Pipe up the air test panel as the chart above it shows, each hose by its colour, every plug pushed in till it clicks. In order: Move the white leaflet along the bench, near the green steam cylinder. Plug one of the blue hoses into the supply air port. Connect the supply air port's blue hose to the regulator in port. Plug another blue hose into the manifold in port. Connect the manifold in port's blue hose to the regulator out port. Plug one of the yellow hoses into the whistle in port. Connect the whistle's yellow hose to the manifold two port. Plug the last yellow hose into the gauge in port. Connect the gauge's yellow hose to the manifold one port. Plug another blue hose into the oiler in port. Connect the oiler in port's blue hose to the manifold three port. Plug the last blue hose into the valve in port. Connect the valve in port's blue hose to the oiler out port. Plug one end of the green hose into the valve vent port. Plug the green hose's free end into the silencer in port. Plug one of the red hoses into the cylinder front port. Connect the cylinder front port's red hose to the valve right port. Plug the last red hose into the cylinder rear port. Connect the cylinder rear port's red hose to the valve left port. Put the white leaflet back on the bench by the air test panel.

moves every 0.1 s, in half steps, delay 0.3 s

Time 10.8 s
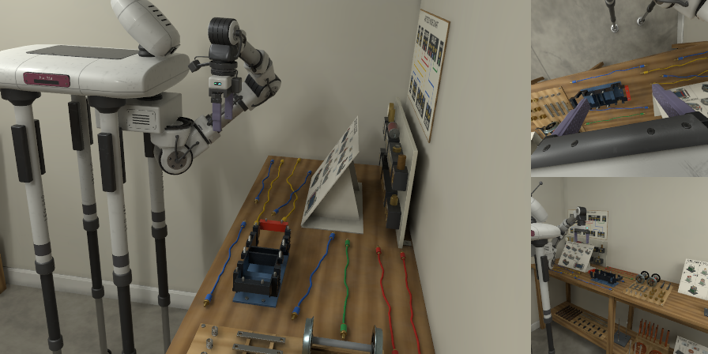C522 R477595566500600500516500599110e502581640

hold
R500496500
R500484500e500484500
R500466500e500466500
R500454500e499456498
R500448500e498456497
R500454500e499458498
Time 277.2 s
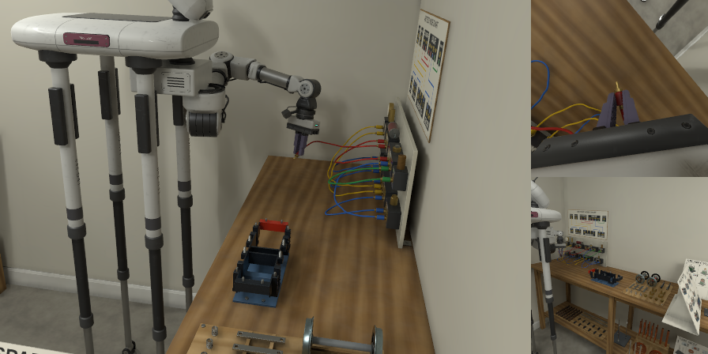C522 R537648670491599488419500559012e464583720

R537472476500446500500e528496495
R540474477500446500500e531500495
R540474477499446498500e530498494
R542478476499446498500e530492491
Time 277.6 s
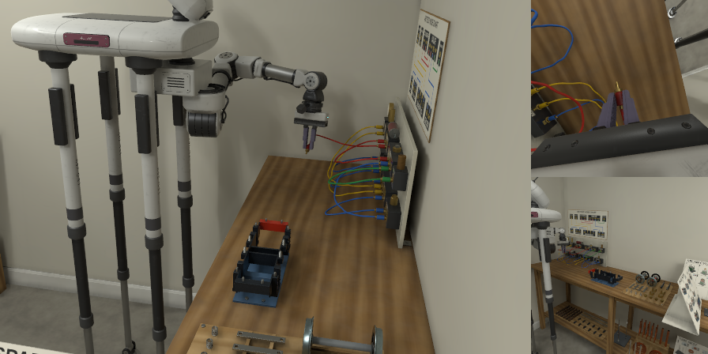C522 R544641665496599485402500522012e470583719

R542480476499446498500e536502492
R543482474499446498500e535498490
R546486475498446497500e535500490
R545488473494446495500e533512494
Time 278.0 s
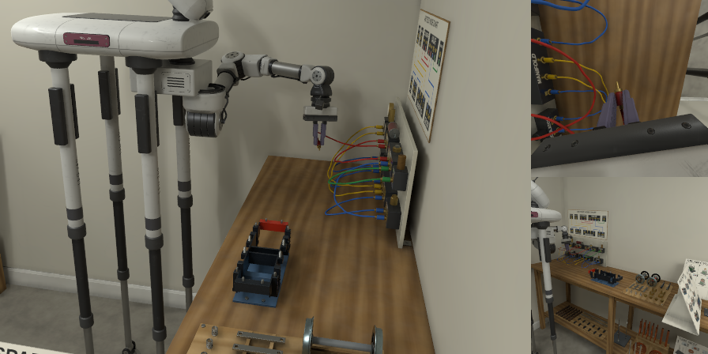C522 R553636660503599484402500481012e477582717

R543492474490448492500
R543496474485450489500
R543498474484452484500
R543498474485452482500
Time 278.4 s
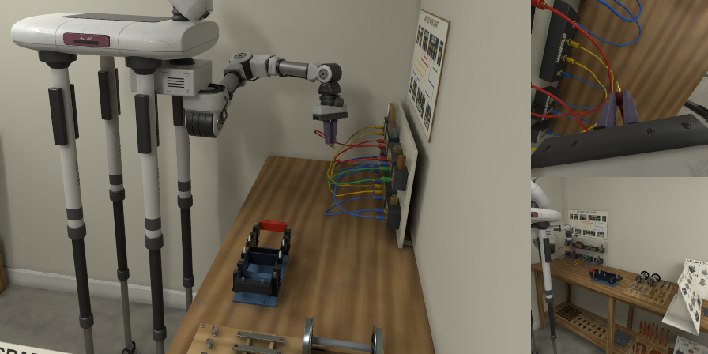C522 R563633654512598484417501444012e484583715

R544500476483452480500
R545504478487454478500e504500499
R544506479488456476500e514520502
R542508480490456475500e518512497
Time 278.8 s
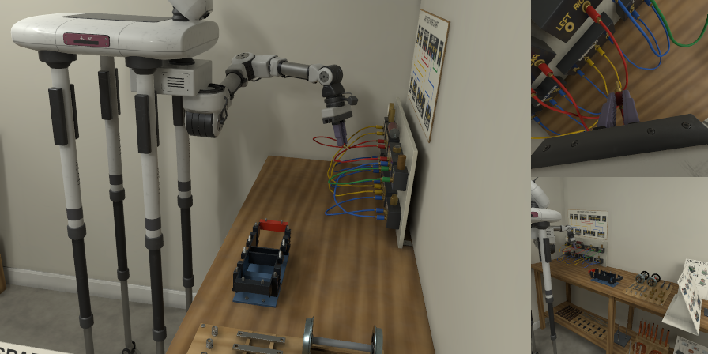C522 R573632649529594481443501418012e484582715

R542508483491458477500
R544510486496472483500
R544512489499486491500
R537510493499494496500
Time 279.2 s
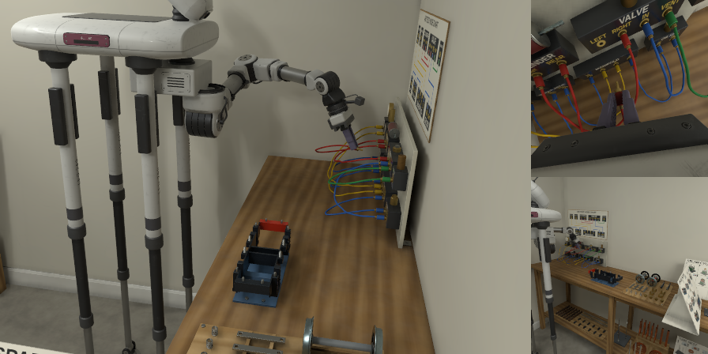C522 R582634645550585486473500404012e488583714

R527506496
R513504498
hold
R503500500
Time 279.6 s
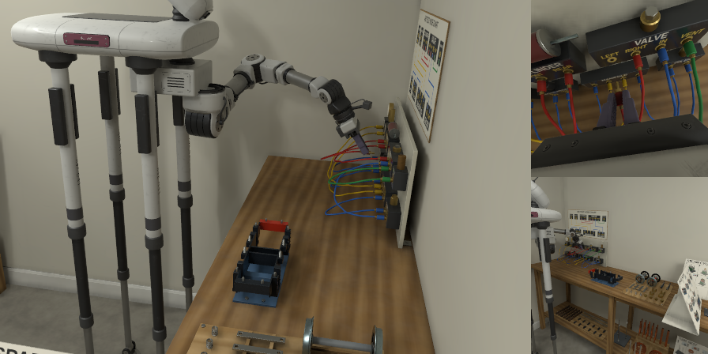C522 R591636642557582491484500401012e495583711

hold
R500500500
hold
R500500500
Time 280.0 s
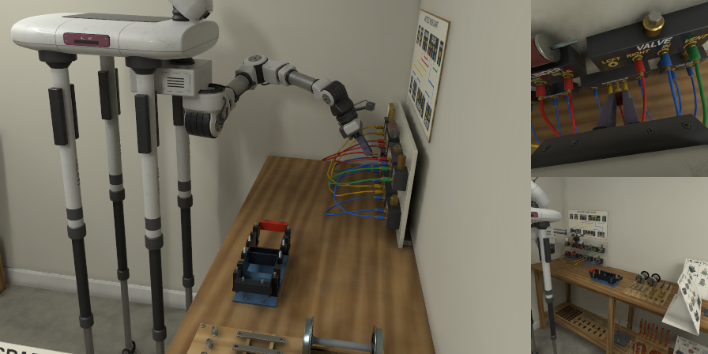C522 R592636642557582491484500401012e495584711

R510500498
R522500497500498497500
R529500496499498496500
R531500495498498494500
R527500496
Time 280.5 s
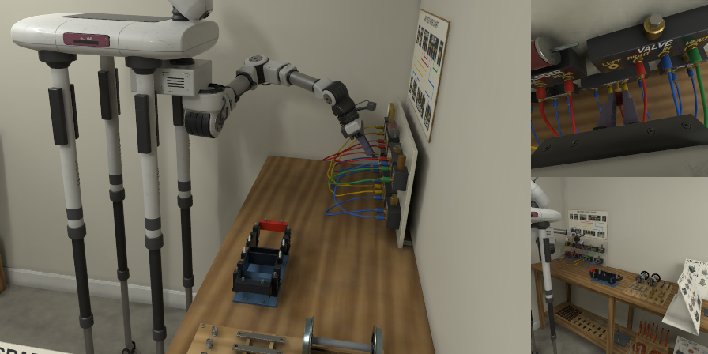C522 R594636642557581491484500401012e497584710

R522500497
R524500495
R525500497
R527500496
